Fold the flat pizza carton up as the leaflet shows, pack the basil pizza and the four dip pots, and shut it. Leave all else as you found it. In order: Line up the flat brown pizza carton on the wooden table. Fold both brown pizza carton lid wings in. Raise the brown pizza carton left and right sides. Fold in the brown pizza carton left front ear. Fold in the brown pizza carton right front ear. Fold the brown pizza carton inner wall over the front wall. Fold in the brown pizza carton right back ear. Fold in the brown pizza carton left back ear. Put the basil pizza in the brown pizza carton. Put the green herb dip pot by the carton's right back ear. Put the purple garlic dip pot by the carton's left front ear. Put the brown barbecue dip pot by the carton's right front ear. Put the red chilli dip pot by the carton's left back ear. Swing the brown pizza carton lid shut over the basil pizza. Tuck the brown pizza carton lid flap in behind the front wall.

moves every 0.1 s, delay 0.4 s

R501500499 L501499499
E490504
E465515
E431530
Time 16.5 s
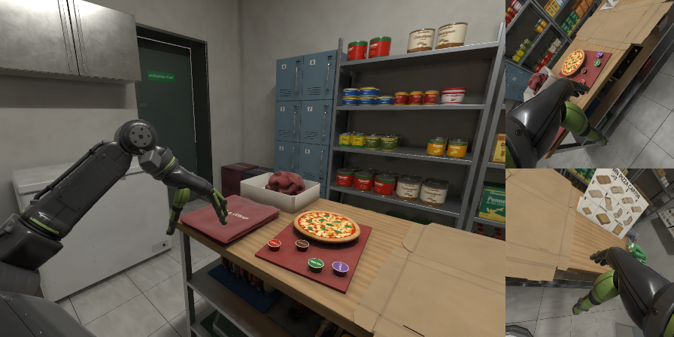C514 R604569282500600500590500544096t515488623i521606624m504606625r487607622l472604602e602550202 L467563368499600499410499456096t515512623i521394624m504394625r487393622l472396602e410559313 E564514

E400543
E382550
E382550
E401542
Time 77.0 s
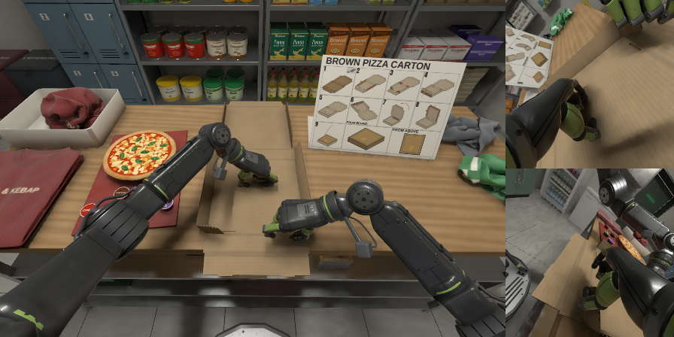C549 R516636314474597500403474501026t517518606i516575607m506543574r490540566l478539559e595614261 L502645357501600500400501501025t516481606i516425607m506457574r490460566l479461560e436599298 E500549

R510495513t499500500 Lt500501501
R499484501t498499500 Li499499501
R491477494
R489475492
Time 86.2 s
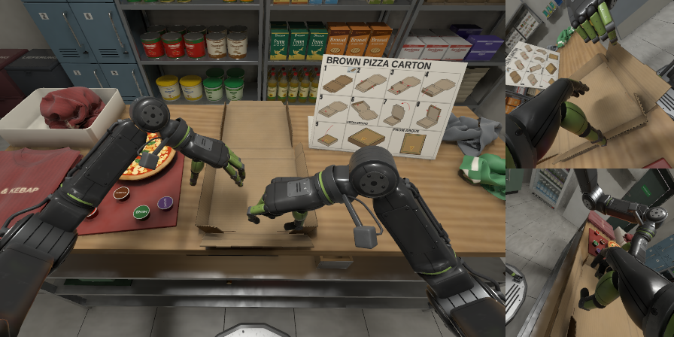C549 R509610307479598502403479510046t517509619i516591623m505549599r490539584l480536569e590613270 L476616339502600500400502501096t515512623i521394624m504394625r488393622l472396602e408596289 E500549

Rr500510498l500515495
R500500499501499500500m500505499l501506497 L500499498501501500500
R505501498505496502500l500504498 L498499494505504497500
R511501498510492504500 L495500489509508493500
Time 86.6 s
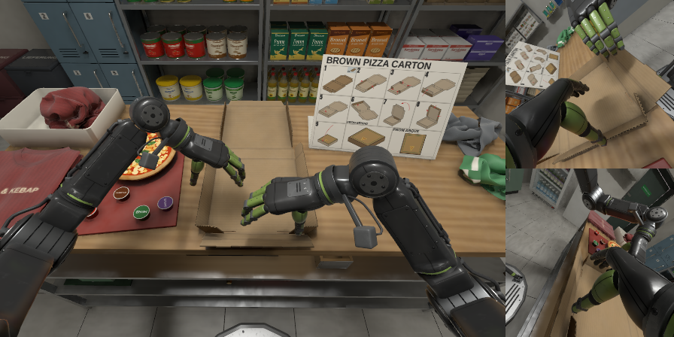C549 R509610307479598502403479510096t516489623i521605624m504601626r487603623l472596606e590613270 L476616339502600500400502501096t515512623i521394624m504394625r488393622l472396602e408596289 E500549

R513501498513489506500 L492500486512511492500
R513502498513489506500e511502480 L492500486512511492500
R514503499513489506500 L493500487512511492500
R514503499513489506500 L493501487511512492500
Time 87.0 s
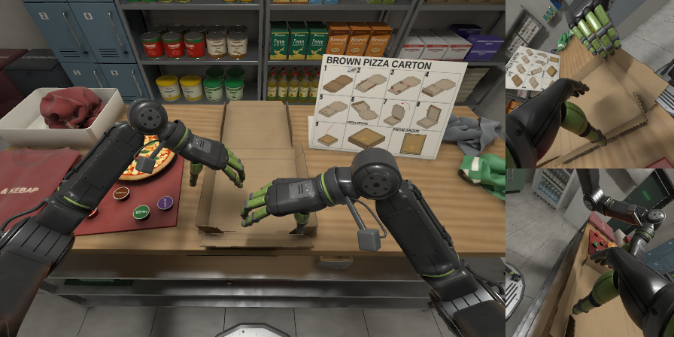C549 R511611307476597508403476502096t515488623i521606624m504606625r487607621l472603603e593613266 L475616337507600506400506507096t515512623i521394624m504394625r488393622l472396602e405598286 E500549

R514503500513489506500 L493501487511512492500
R514503499513489506500 L493501487512511491500
R513503499513489506500 L492501486512511491500
R513504499513489505500 L492501487511511492500
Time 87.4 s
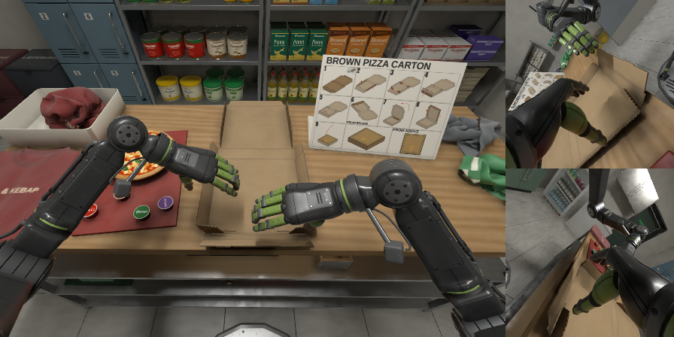C549 R517612308465591521407469480096t515488623i521606624m504606625r487607621l472605602e598614258 L473616332521595521405515526096t515512623i521394624m504394625r488393622l472396602e399601277 E500549

R514504499513489505500 L493501487511512492500
R514503499513489506500 L493501488512512492500
R514503500513489506500 L493502488512511492500
R513503500513489506500 L493502487512511492500
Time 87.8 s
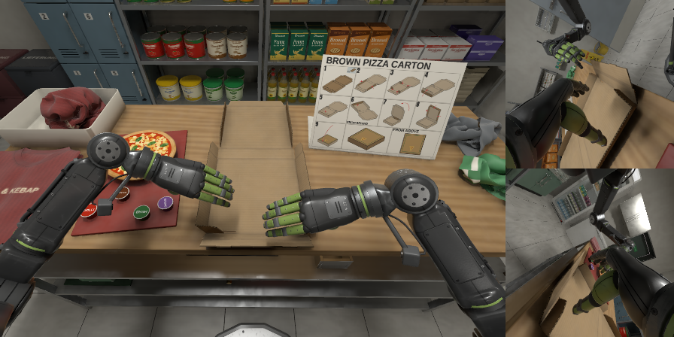C549 R522613308453582531415467460096t515488623i521606624m504606625r487607621l472605602e601613251 L470617327537587532413521545096t515512623i521394624m504394625r488393622l472396602e394604268 E500549

R513504500513489505500 L493502487512511492500
R514504500513489505500 L493501488511511492500
R514503500513489506500 L493502488511512492500
R513503500513489506500 L493502488512512492500
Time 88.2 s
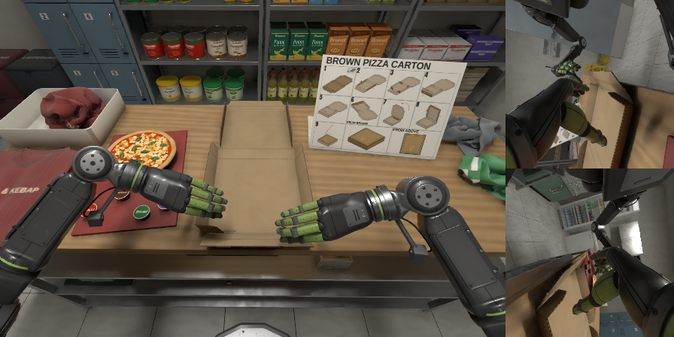C549 R528615309440571537426469440096t515488623i521606624m504606625r487607621l472605602e603614246 L468617322554575539425522562096t515512623i521394624m504394625r488393622l472396602e392606260 E500549

R513504501513489506500 L493502488512511492500
R513504501513489505500 L493501489512511492500
R513503501513489505500 L493502489512512492500
R514503501513489506500 L493502489511512492500
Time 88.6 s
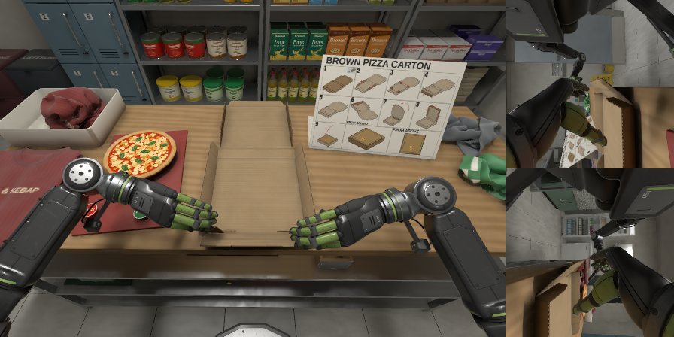C549 R533616309428557539440476424096t515488623i521606624m504606625r487607621l472605602e602614245 L465618318569560540440518578096t515512623i521394624m504394625r488393622l472396602e391608254 E500549

R513504501513490506500 L494502489511511492500
R512503501512490505500 L494502489511511493500
R508502500508493503500 L496501492508507495500
hold
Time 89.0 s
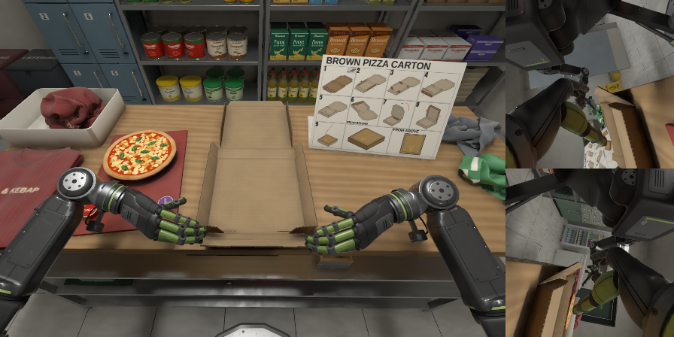C549 R538617310417543536455488411096t515488623i521606624m504606625r487607621l472605602e602614246 L463618313582544536456510589096t515512623i521394624m504394625r488393622l472396602e392610251 E500549

hold
R500499499
hold
hold
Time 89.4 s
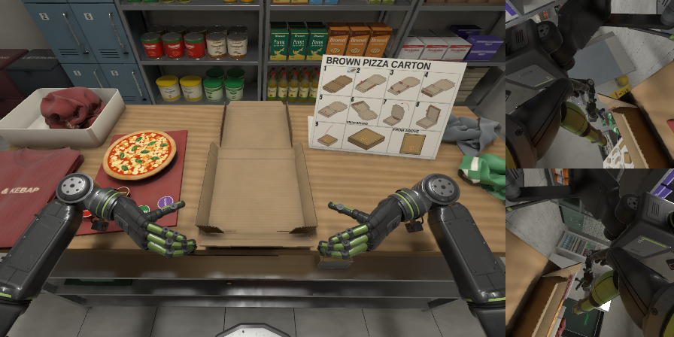C549 R542618310412534532465497406096t515488623i521606624m504606625r487607621l472605602e601614248 L461618310589534531466503594096t515512623i521394624m504394625r488393622l472396602e393611249 E500549

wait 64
R501507500497497494500 L500507500496503506500
R501515501493494488500e507490517 L499515501493506512500
R502518502491493486500e511485522 L498518502491508515500
R502519502491493486500e511483523 L499519502491508515500
R502519501491493485500e508484524 L499519501491507515500
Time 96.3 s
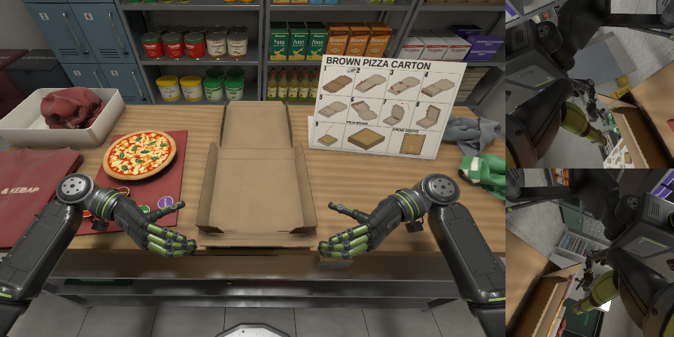C549 R542618310412536532465497406096t515488623i521606624m504606625r487607621l472605602e602614249 L461619310588535531466503594096t515512623i521394624m504394625r488393622l472396602e393610251 E500549

R502517501492493485500e504486524 L500518501492507515500e502491523
R499515500493494487500e501488522 L502515500493507513500e500488523
R495512500494495490500e499490520 L505512500494505511500e501489521
R487507500e498493515 L512507500e502493515
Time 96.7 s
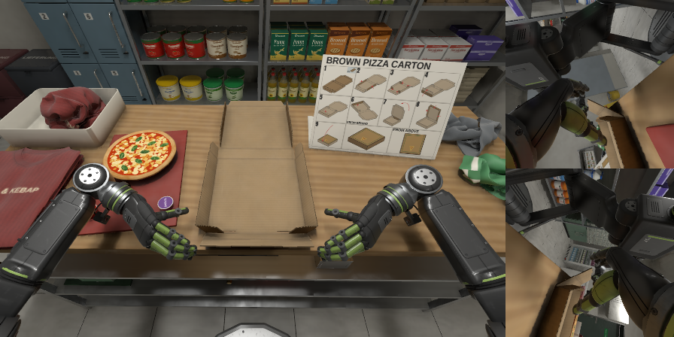C549 R543627310419556517474491404096t515488623i521606624m504606625r487607621l472605602e606607258 L460628310581556515475509596096t515512623i521394624m504394625r488393622l472396602e394608260 E500549

R481502499500500499500e496499507 L518502499500500501500e504499507
R481499498504504504500e499504495 L519499498504496496500e501504495
R483498497508508508500e502508483 L517498497508492492500
R484498497510511510500e501512475 L515498496510489489500
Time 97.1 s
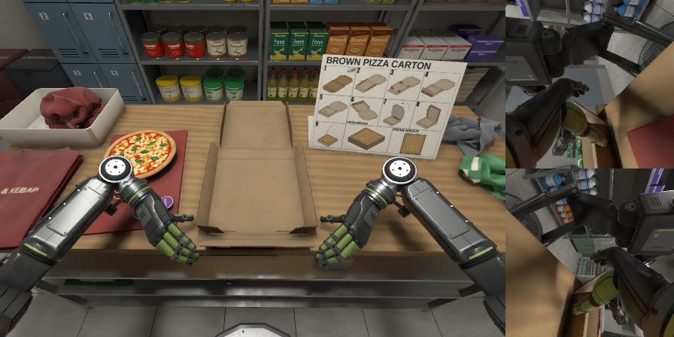C549 R542634310429570504480485403096t515488623i521606624m504606625r487607621l472605602e606603266 L462635310571571502481515597096t515512623i521394624m504394625r488393622l472396602e395604268 E500549

R484499497510512510500 L515499497510488489500t497498500
R486499499506514507500t496503501 L513499499506486493500t496497501
R489498501502516504500 L511498501501483496500
R490498502499518503500t495505502 L510498502499482497500t495495501
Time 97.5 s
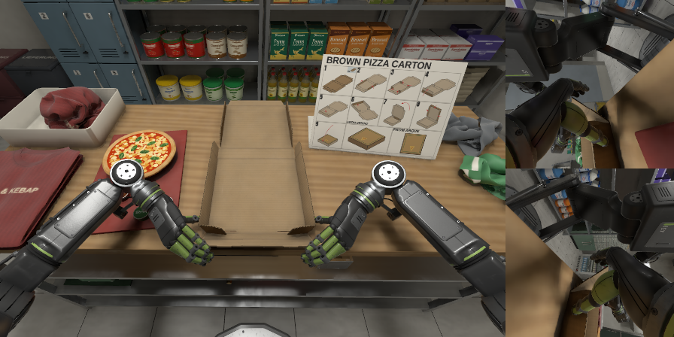C549 R534634310425565515473490404096t517486622i521605624m504606625r487607621l472605602e606606260 L469635310575565513474510596096t518514623i521394624m504394625r488393622l472396602e394606263 E500549

R489498501499519503500t495506502 L510498502499482498500t495493502
R489498501499519502500t495507502 L510498501499482498500t495493502
R490498502498518502500t495508502 L510497501498481497500t495492502
R491497503496517503500t495509502l501499501 L509496502495482497500
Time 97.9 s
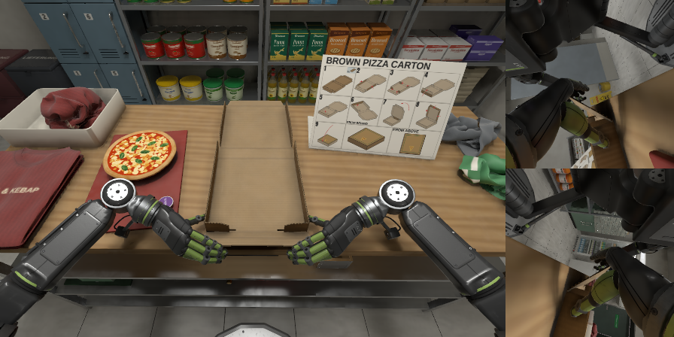C549 R529634311426557536452494412096t517484622i521605624m504606625r487607621l472605602e607609250 L474634311574557535453507588096t517516622i521394624m504394625r488393622l472395602e392609253 E500549

R491495503493517504500r500499501 L508495504493483496500t496491502r499501501
R491495504492517504500t497509503l502499500 L508495505492483496500t497490503r498502501l501500500
R492495505492517503500t498509503r499498501l503500500 L509495506492483497500l502500500
R492495506492517503500r498497501l503500500 L508495506491483497500t499489503r496503501l502499499
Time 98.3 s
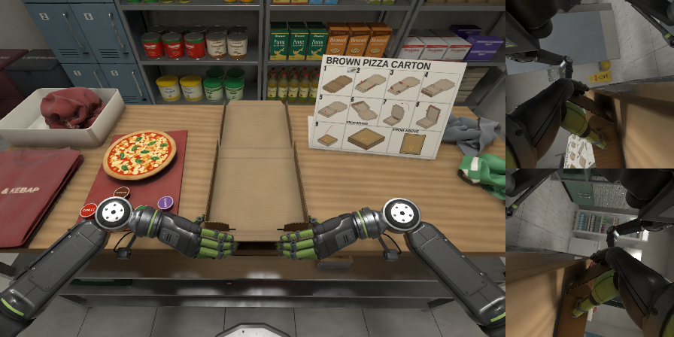C549 R526633313437556554430489429096t515484622i521605624m504606625r488608621l471605602e607610242 L478634313564556553431511572096t515516622i521394624m504394625r489392621l471396602e391610245 E500549

R492496506491517502500t500511503r497497501l504500500 L508495506491483497500t500489503r496504501
R492497506492517500500l504502499 L508497506492483499500t502490503l503498498
R491498506493517498500t502511503l504504498 L509498507493483502500t503489503r495502501l504496498
R492498506491513497500t503511503 L509498506491486504500l505496497
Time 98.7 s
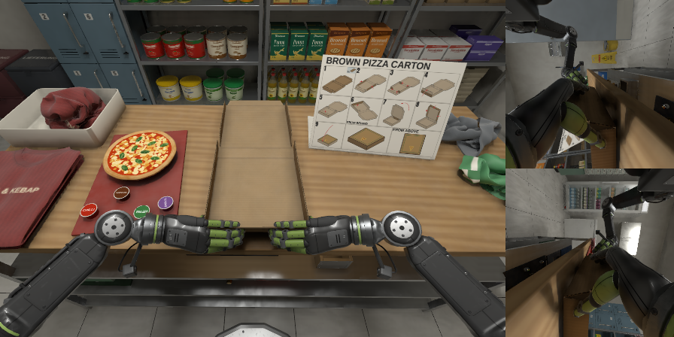C549 R524631316449560562416478451096t512485622i521605624m504606625r490608621l470603603e607611237 L480632316552560561417522551096t512514622i521394624m504394625r490391621l470397603e391611241 E500549

R493498506488509495500t504512504l505506496 L507497506487490505500t505489503r494501501l506495497
R495498505484504495500t505513504r494499500l506504497 L506498505483496505500t505487504l506495497
R498498506482501496500t503500500r495500500 L502498506483500504500t502503500r495499500l504497498
R500498506481499497500t501493498l503501499 L500498503486502502500t500508498l503497498
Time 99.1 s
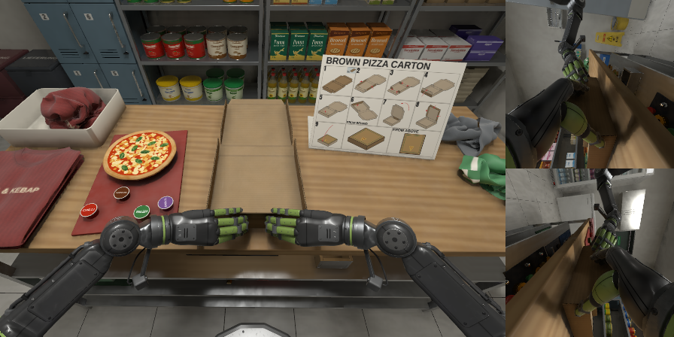C549 R522631319464567565407474475096t511485622i521605624m504606625r491606622l470601604e605613238 L481631319537567564407525527096t511514622i521394624m504393625r491394621l469399604e394613242 E500549

R499498505481500499500t500491498l502502499 L500498500491503501500r497498500l503497498
R500497506481503500500r497502499l502501500 L500498497497504499500r498497499
R500497507481505501500l502501500 L499498496503504497500
R500497506481506501500r497502499l502500500 L497499496507503497500t500501500r501499499l501500500
